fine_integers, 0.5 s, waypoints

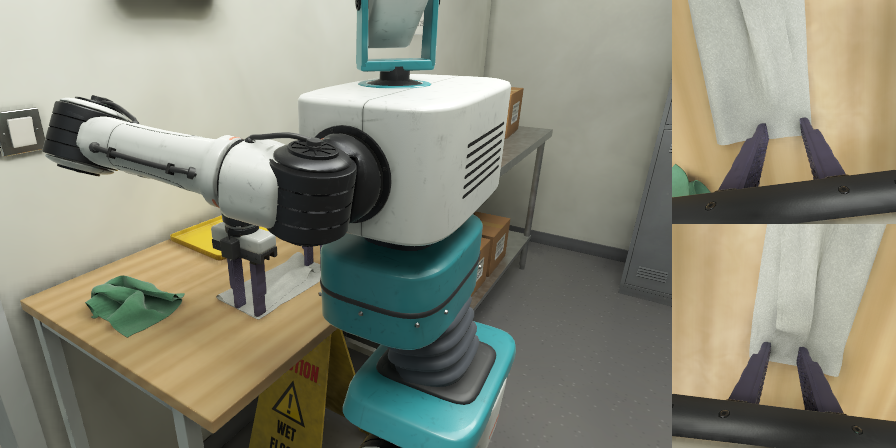R 351 -205 15, 0 0 -100, 100 -5 0, 36. L 363 20 15, -1 0 -100, -100 5 1, 44. Base. Camera -230 632 536, 49 -78 -38, -85 -53 -1
35114,-20465,1466,22762,21635,66,3649,36267,2042,1469,21616,-22700,-14,4394,0,0,0

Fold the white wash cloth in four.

35019,-20424,3766,22702,21700,-36,3949,36316,2276,3750,21677,-22675,-40,4409,-1,-7,0
